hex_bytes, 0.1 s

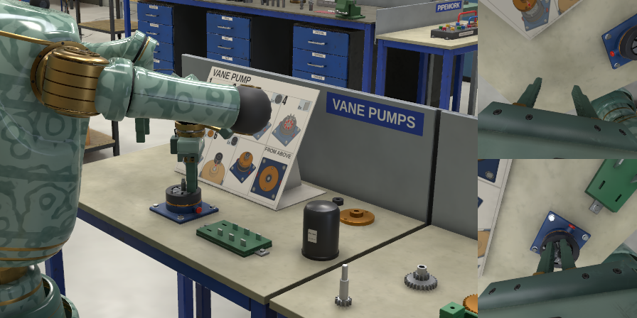R -105 595 1608, 0 100 0, -7 0 -100, 13. L -236 528 1793, 0 100 0, -4 0 -100, 60. Base. Camera 659, 0 31 95, 100 0 0

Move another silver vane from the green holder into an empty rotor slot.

7F98097C77FA7FF81DE0D800800800800800800751800800800
